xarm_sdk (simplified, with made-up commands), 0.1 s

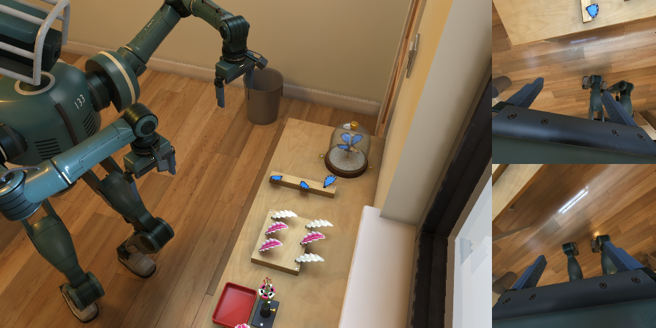R 412 57 199, 0 0 -100, 0 -100 0, 110. L 357 421 248, 0 0 -100, 0 -100 0, 110. Base. Camera 1116 -373 1084, -47 52 -72, 74 67 0
right.set_servo_cartesian([411.8, 56.9, 198.6, -179.9, -0.1, 0.0])
right.set_gripper_position(850)
left.set_servo_cartesian([356.7, 420.9, 248.1, -180.0, -0.1, 0.0])
left.set_gripper_position(850)
base.move(0.0, 0.0, 0.0)

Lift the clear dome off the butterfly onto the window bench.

right.set_servo_cartesian([412.3, 57.3, 198.3, -179.9, 0.0, 0.0])
left.set_servo_cartesian([357.2, 421.3, 247.7, -180.0, 0.0, 0.0])
base.move(12.6, 14.6, 1.1)
